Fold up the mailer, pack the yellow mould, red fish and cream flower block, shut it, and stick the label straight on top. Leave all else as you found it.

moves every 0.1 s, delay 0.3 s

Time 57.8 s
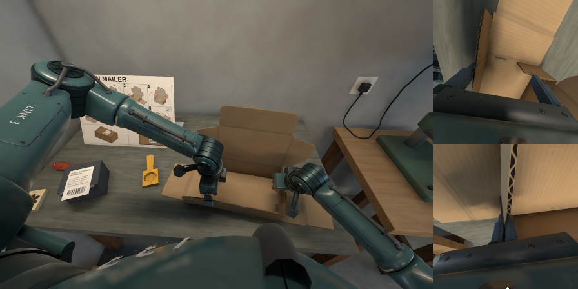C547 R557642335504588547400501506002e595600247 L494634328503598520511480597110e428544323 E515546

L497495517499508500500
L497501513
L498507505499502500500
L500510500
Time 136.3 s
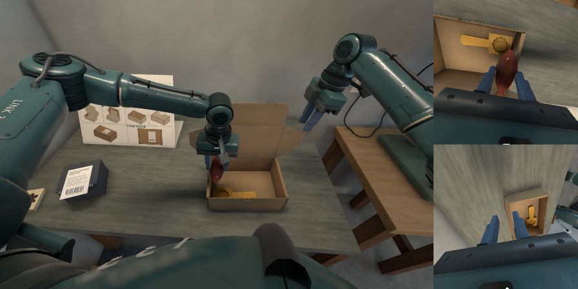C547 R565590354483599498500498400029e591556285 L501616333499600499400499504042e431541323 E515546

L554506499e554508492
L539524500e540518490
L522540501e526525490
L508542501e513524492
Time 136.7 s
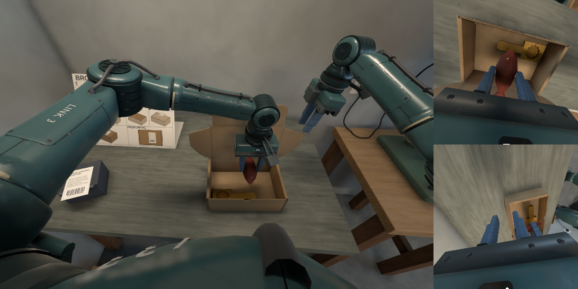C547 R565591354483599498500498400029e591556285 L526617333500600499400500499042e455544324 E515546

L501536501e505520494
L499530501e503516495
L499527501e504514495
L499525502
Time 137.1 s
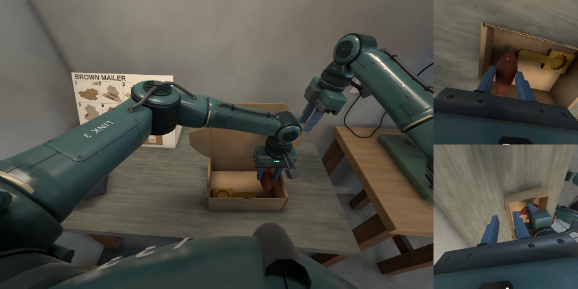C547 R565591354483598498500498400029e591556285 L538630332499600499400499499042e469553319 E515546

L499522502
L500514501
L500506501501500499511
hold
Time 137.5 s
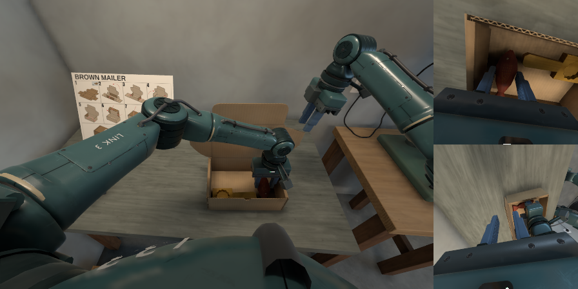C547 R565591354483598498500498400029e591556285 L538643333500600499400500500042e471560317 E515546

L500502500500500500500
L500499500
hold
hold
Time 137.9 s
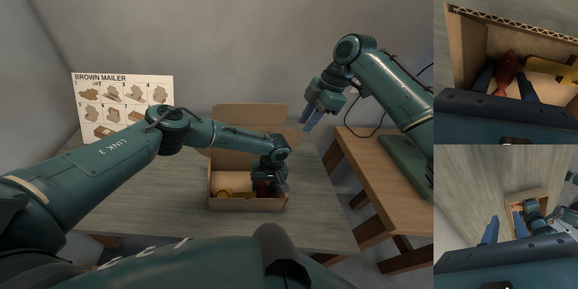C547 R565591354483598498500498400029e591556285 L538647333500600500400500500053e472562316 E515546

L500493500
L500484500
L500470500
L499457500
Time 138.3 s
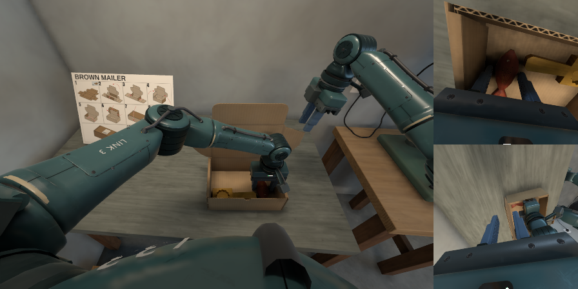C547 R565591354483598498500498400029e591556285 L538646333500600500400500500053e472562316 E515546

L500450500e493470509
L497454500e491470507
L483471498499499501500
L467489497499498501503
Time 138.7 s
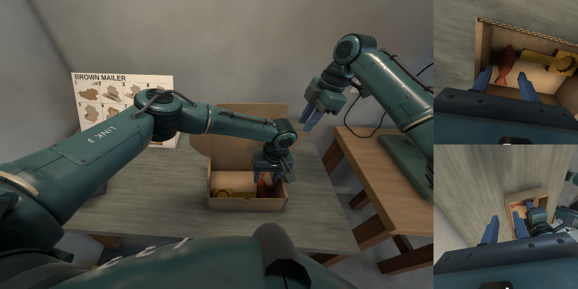C547 R565591354483598498500498400029e591556285 L538631333500600500400500500053e468555319 E515546

L453498496
L444497495500499500505
L440496494500498500500e443488503
L440496494499498500500
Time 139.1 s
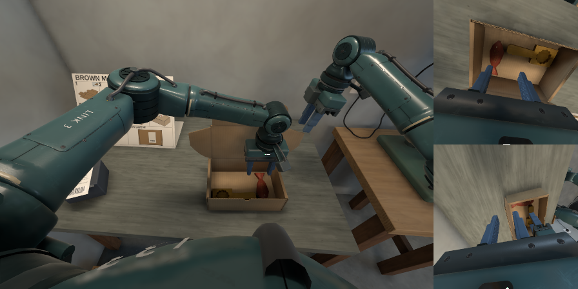C547 R565592354483598498500498400029e591556285 L528620332500600500400500498056e459547323 E515546

L441496494499498500500
L441496494499498501505
L441496494499498501500
L440496495499498501500e445492477
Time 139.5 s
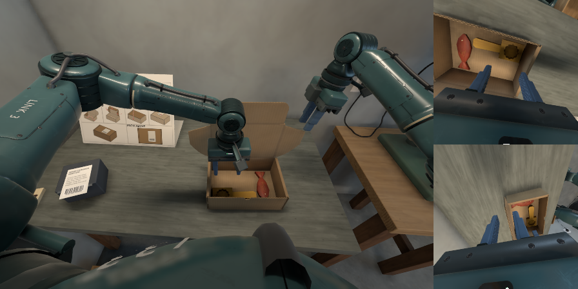C547 R565590354483598498500498400029e591555285 L502617329501600501400501496058e434541324 E515546

L440496494499498501500
L441496494500498500504
L441497495500498500500
L442496495500498501500
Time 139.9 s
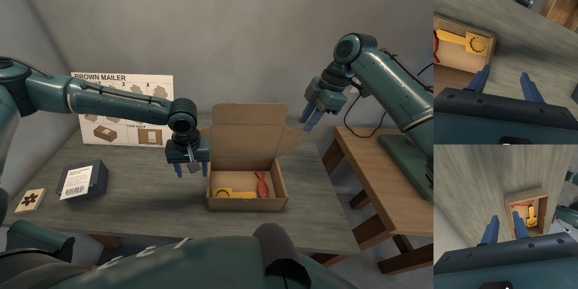C547 R565591354483598498500498400029e591556285 L476616326501600500400501493063e408539315 E515546

L441496494499498501500
L441496494499498500504
L441497495500498500500
L442498496500498501500
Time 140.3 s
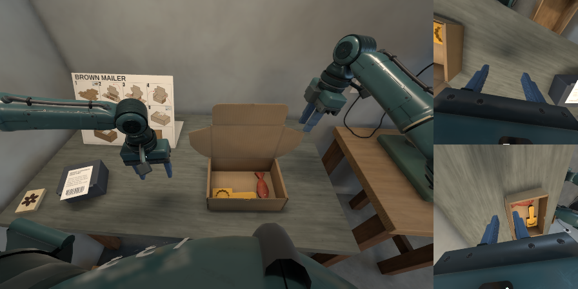C547 R565591354483598498500498400029e591556285 L449614324500600501401500490067e385539297 E515546

L442501497500498501500
L441505498500498500505
L441509499500498500500e493507461
L442511500500498501500e495507469
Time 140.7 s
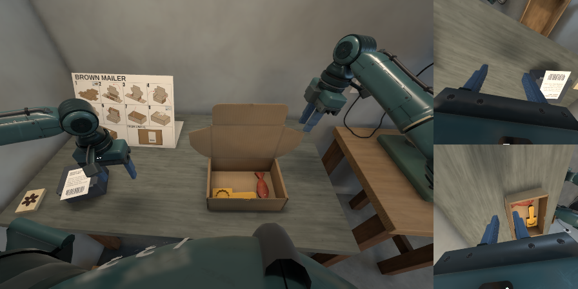C547 R565591354483598498500498400029e591556285 L423613321500600500401500487071e371541273 E515546

L443512500500498501500e497503476
L442513500500498501504e499502483
L442513501500498500500e499502487
L442513501500498500500e500503494
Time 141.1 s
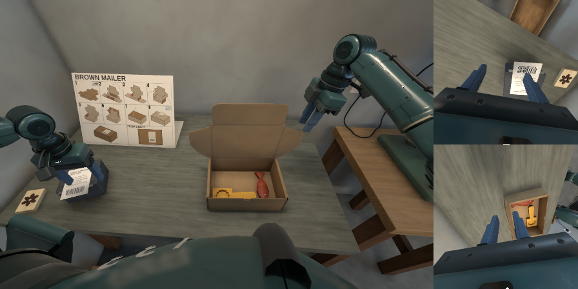C547 R565591354483598498500498400029e591556285 L397617320501600500401501484076e367544255 E515546

L442513500500498501500
L442512500501498501504
L442512501
L444512501500498501500
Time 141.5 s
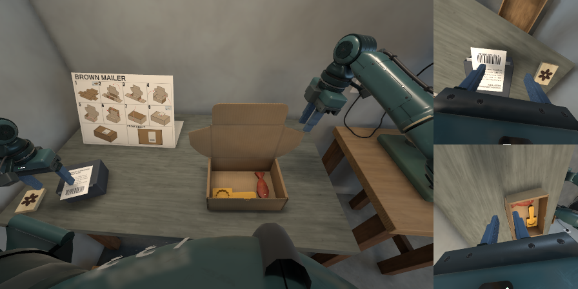C547 R565591354483598498500498400029e591556285 L371623320501600500402501480080e367545249 E515546

L457509501
L471505501
L482503501
L490502500
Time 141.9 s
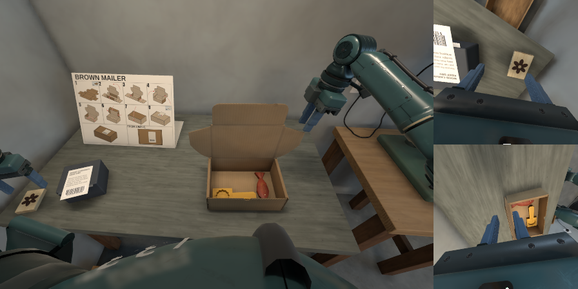C547 R565591354483598498500498400029e591556285 L346628319501600500403501477084e367544253 E515546

L496501500500499501500
hold
hold
L500500500
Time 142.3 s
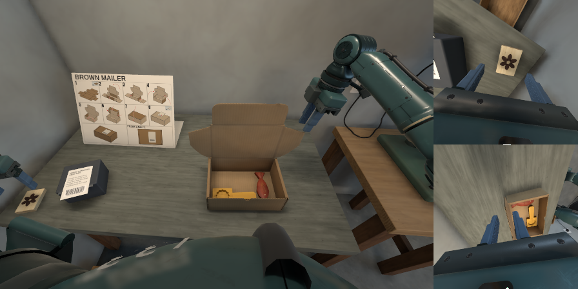C547 R565591354483598498500498400029e591556285 L339629319501600500403500477084e368544258 E515546

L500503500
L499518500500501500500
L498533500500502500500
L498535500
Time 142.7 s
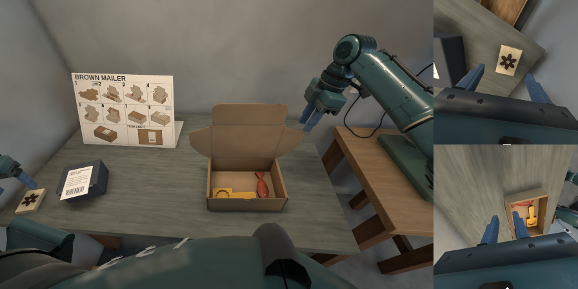C547 R565591354483598498500498400029e591556285 L339630319500600500403500477084e368544258 E515546

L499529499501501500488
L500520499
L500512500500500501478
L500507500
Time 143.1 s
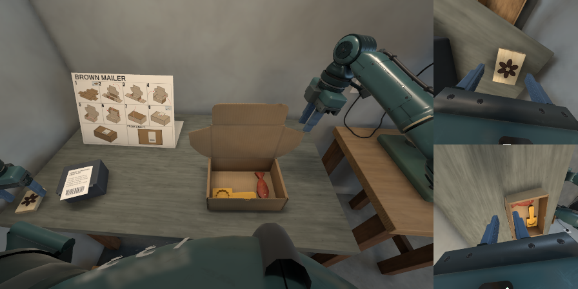C547 R565591354483598498500498400029e591556285 L339643319500600500402500479084e369544266 E515546

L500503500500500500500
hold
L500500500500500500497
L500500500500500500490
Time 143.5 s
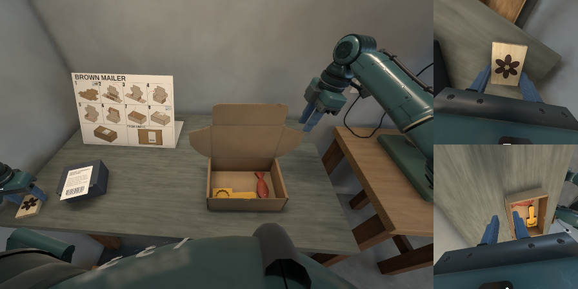C547 R565591354483598498500498400029e591556285 L339648319500600500402500479058e371544272 E515546

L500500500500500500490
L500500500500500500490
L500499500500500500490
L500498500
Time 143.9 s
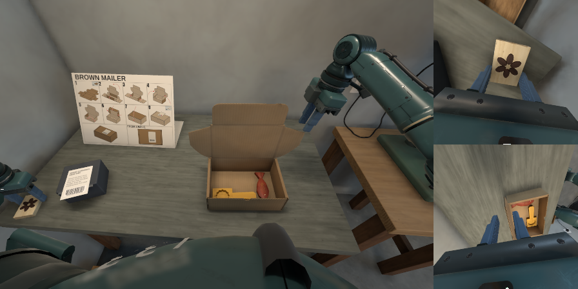C547 R565591354483598498500498400029e591556285 L339648319500600500402500479055e371544272 E515546

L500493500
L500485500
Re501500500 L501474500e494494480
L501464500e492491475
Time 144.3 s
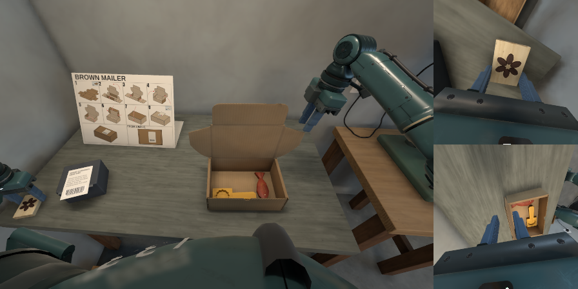C547 R565591354483598498500498400029e591556285 L339647319500600500402500479055e371544272 E515546

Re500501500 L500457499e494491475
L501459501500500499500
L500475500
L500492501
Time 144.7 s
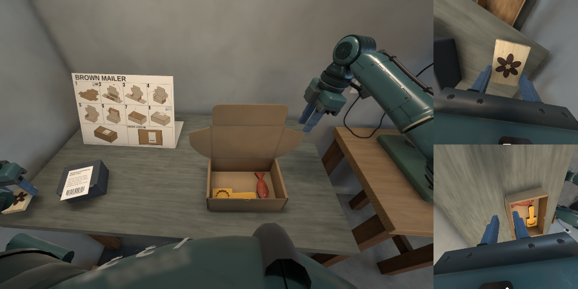C547 R565591354483598498500498400029e591556285 L339634319499600500402499479055e369542263 E515546

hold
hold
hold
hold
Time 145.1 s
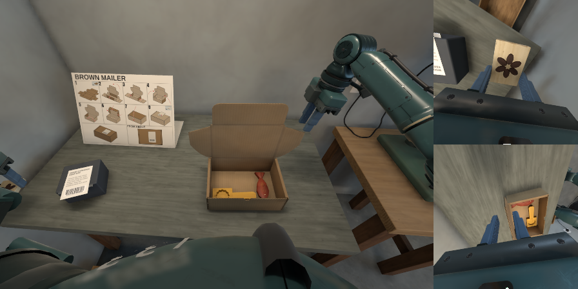C547 R565591354483598498500498400029e591556285 L338624319500600500402500479055e368540257 E515546

L517500502
L535499505501501500500
L547497506502502500500
L555497506502502499500
L558498507502502499500
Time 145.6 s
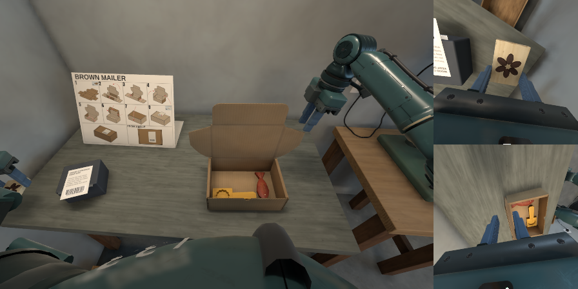C547 R565591354483599498500498400029e591556285 L344624320500600500402500479055e368539256 E515546

L558498508501502500500e499503502
L559497508501503500500
L559497508502503499500
L558498507502502499500
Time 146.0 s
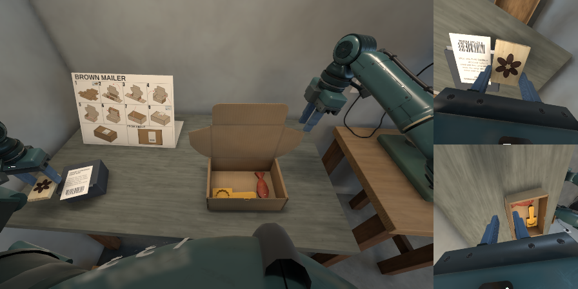C547 R565591354483598498500498400029e591556285 L368623323499600504402500482055e367538253 E515546

L558497507502502500500
L558497507502503500500
L558497507502503500500
L558497507501502500500
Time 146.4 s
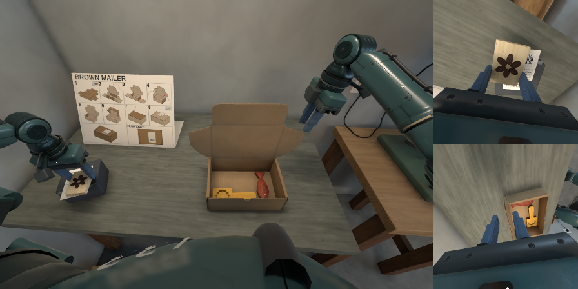C547 R565591354483599498500498400029e591556285 L394622327499600507401500486055e368539258 E515546

L558497508502502500500
L558497508502503500500
L558497507502503500500e522505543
L558497507502502500500e527504544
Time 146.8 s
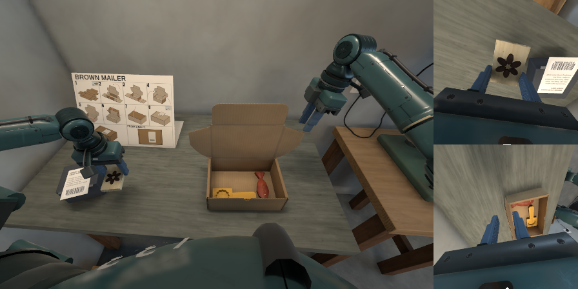C547 R565591354483599498500498400029e591556285 L419621331499600509401500490055e371542272 E515546

L558496508502502500500
L558497508502503500500
L557497508502503500500
L558497507502502500500
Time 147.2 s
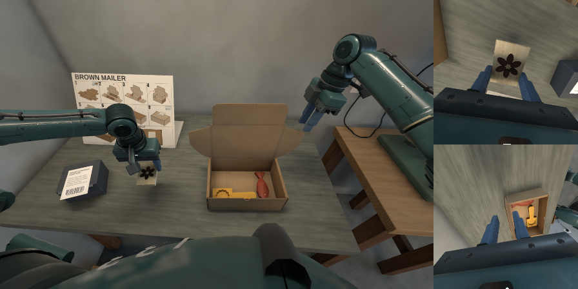C547 R565591354483599498500498400029e591556285 L446619335499599513400500494055e381545291 E515546

L558497507502502500500
L558497508502502500500e550503529
L558497508502502500500e553501525
L559496507e554502520
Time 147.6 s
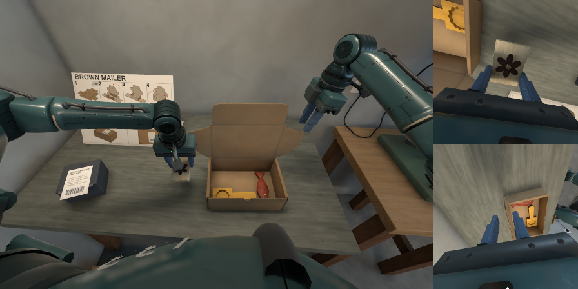C547 R565591354483599498500498400029e591556285 L472618338499599515400500497055e399549309 E515546

L557497507e554502515
L557499507
L555504507501501499500
L541523505
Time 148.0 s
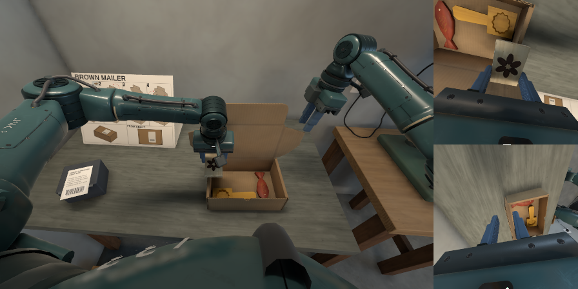C547 R565591354483599498500498400029e591556285 L498617342499599517400499499055e422550320 E515546

L523541503
L509543502e515519495
L501536501501500499508
L498530500
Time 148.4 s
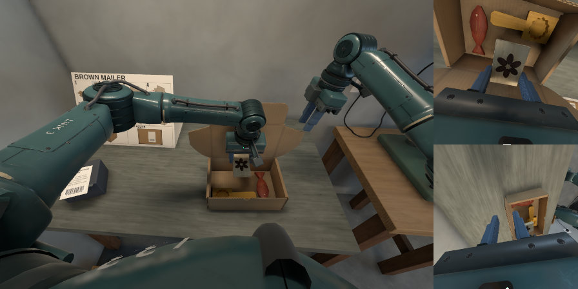C547 R565590354483598498500498400029e591556285 L518623345499599517400500500055e445554323 E515546

L499527500500500500500
L500523501
L499519501
L499512500
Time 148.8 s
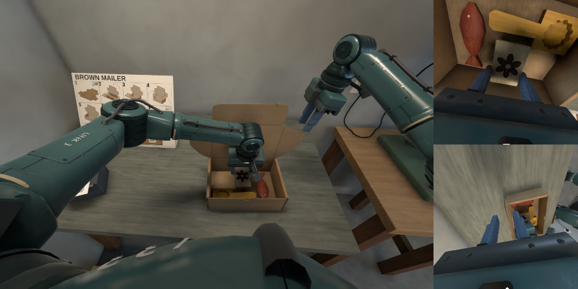C547 R565591354483599498500498400029e591556285 L520639345500598517400500500055e450562321 E515546

L500505500500500500510
hold
hold
hold
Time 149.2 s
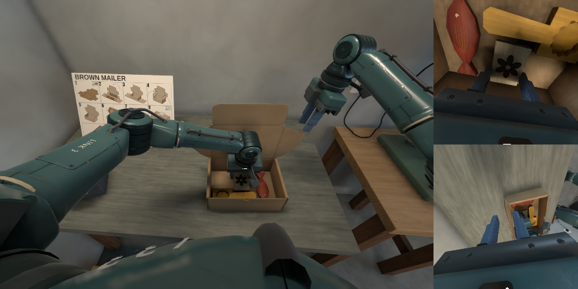C547 R565591354483598498500498400029e591556285 L519646345500599517400500500056e451567319 E515546

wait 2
L500493500
L500484500
L500470500
L500457500e493476508
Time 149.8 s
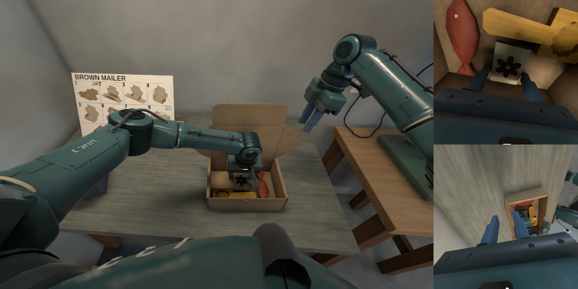C547 R565591354483598498500498400029e591556285 L519646345500599517400500500066e451567319 E515546

L499450500e493472508
L498452499500500500497e493475506
L492464496
L484475491499502501492
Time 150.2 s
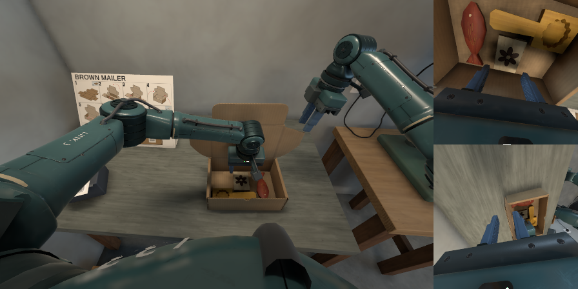C547 R565591354483598498500498400029e591556285 L520633345500598518400500500066e449560322 E515546

L478477487499514501500
L475474485499527500495
L473471484499533499500
L473471484499535500495e460483494
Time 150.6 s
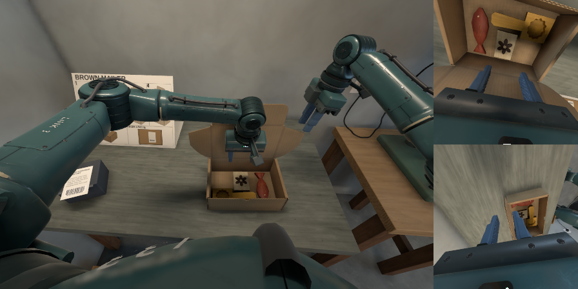C547 R565591354483598498500498400029e591556285 L516617343500598517400500501057e443552323 E515546

L472472487499535500500e463481492
L471472492499535500495
L469474502499536500500
L470477513499535500495
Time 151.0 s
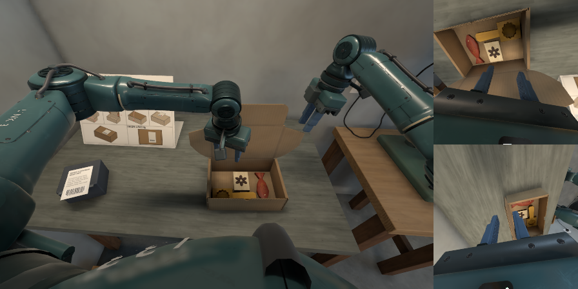C547 R565591354483598498500498400029e591556285 L504604336509598515411501546047e425545322 E515546

L472484524499535500500
L474489531499535499495
L476493534499533500500
L478496534500529500500e500497500
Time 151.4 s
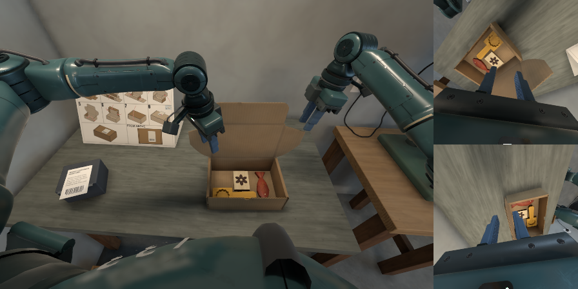C547 R565590354483598498500498400029e591555285 L491592336515598508448501585037e410539316 E515546

L484502526500517500500
L491508516501506500500
L497508507
L499502502501500500497
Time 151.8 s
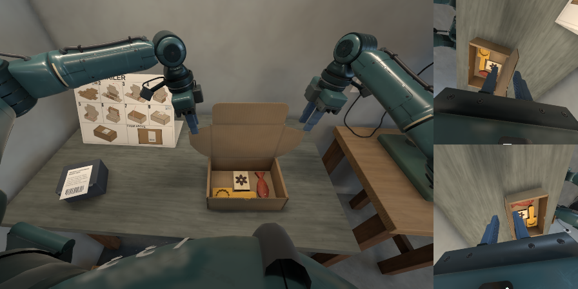C547 R565591354483598498500498400029e591556285 L480589350518598499495502600032e406539314 E515546

L500500500
hold
hold
hold
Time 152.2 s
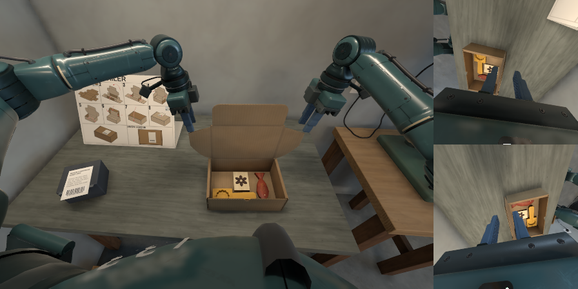C547 R565591354483598498500498400029e591556285 L477592355518598498500502600031e406540314 E515546

R498510500 L502510499
R496520500500500500489 L503520498500500500489
R496523500 L503522498
R497518500500500500483 L503518499500500500478
R498510500 L502512499
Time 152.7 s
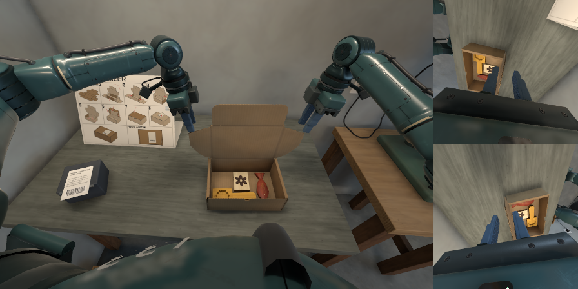C547 R565593354483598498500498400029e591557285 L478593355518598499500501600029e406541314 E515546

R499505500500500500491 L501505500500499500488
hold
L500501501500500500500
hold
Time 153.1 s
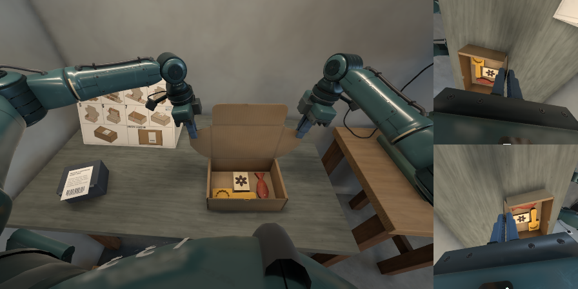C547 R563601354483599498500498400004e590561284 L479601354518598498500502600005e407545314 E515546

R500502500500501500500 L500501500500499500500
R499502497501507500500 L500501497500493500500
R499502493501514500500 L501501494500486501500
R498502490500521500500 L502501490500479501500
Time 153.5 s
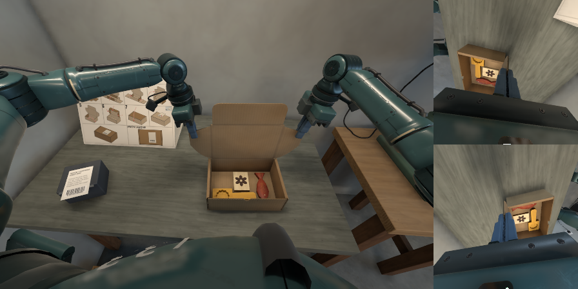C547 R563601354483599498500498400002e590561284 L479601354518598498500502600002e407545315 E515546

R496502488500527500500 L503501487500473501500
R493502486500532500500 L505501485500468501500e498497499
R491502485500536500500 L508501484500465501500e501496501
R488502486500537500500 L510501485499464501500e506496504
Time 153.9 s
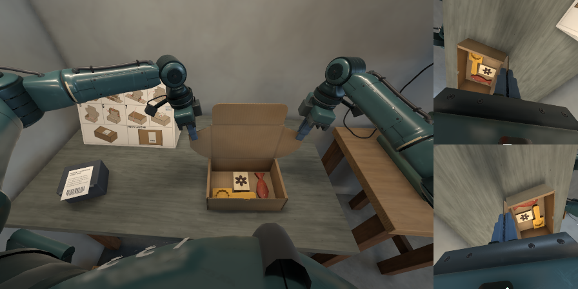C547 R563601352483599502481499402002e594564281 L479601352517598502480501598002e405545314 E515546

R487502487500537500500e503511493 L512501487499464501500
R485502489500536501500 L514501489499464501500
R484502491500536501500 L515501490499464500500
R483501493500534501500e493505502 L515501492499466500500
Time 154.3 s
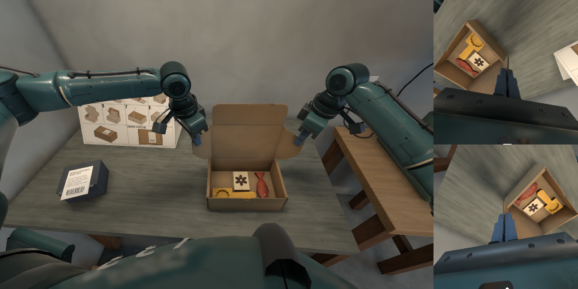C547 R560600345488599511434500425002e598570276 L482601345513598512433500575002e405543314 E515546

R484502495500531500500e494499505 L515501495499469500500
R486502497500528500500e494497506 L514501497499473500500
R488502499500523501500e496495506 L512501498500477500500
R491502499501517501500e498496504 L509501498500483500500
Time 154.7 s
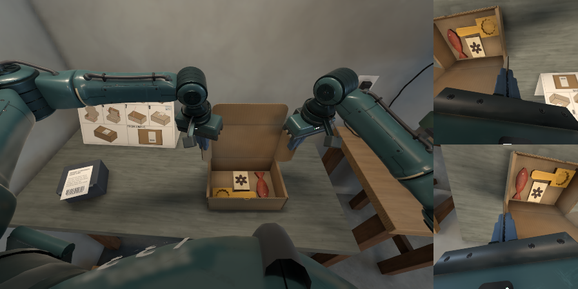C547 R554600341495599516405500470002e597573275 L488601341505598517404500529002e412543317 E515546

R494503498502511501500 L506502498502490500500
R497505494505505501500 L503504494505496500500
R498507491510501500500 L502506490509499500500
R499510487513500500500 L501509487513500500500
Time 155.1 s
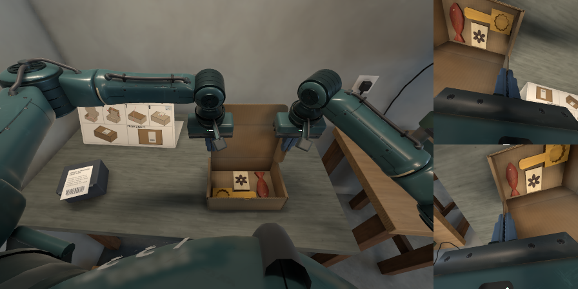C547 R549600340501598518400500505002e595571277 L493601340499598519400500493002e420543320 E515546

R499512485516500501500 L500512486516501500510
R500514485517499501500 L500513486517502501506
R500514486517498500500 L499514486517503501506
R501514487515497499500 L499514488516504501500
